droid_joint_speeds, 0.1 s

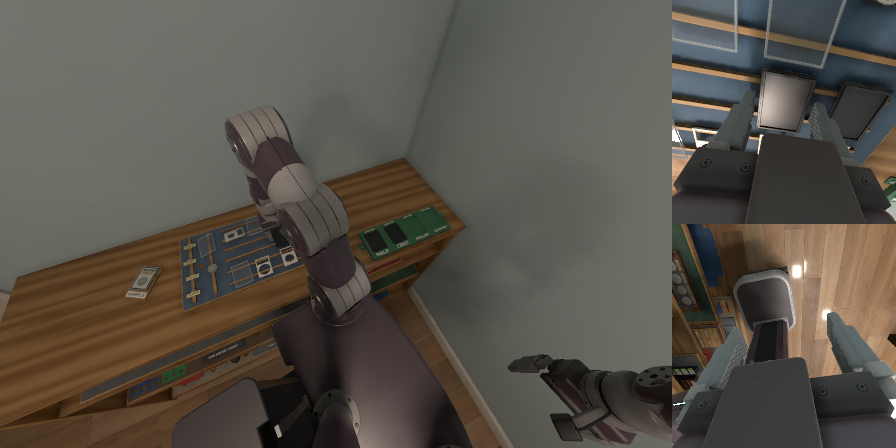R joints -3 -6 17 130 0 38 3, 302 -174 193, 0 0 -100, 0 -100 0, 94. L joints 96 25 29 106 0 20 -14, 25 529 40, 0 0 -100, 99 -13 0, 64. Torso joints 737. Base. Head 59 56. Camera -24 62 740, 29 47 -83, 85 -52 0

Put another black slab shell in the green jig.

[0.00, 0.00, 0.00, 0.00, 0.00, 0.00, 0.00, 0.00, 0.00, 0.02, 0.01, -0.01, 0.00, -0.02, 0.00, 0.32, 0.000, 0.000, 0.000, 0.00, 0.00, 0.00]
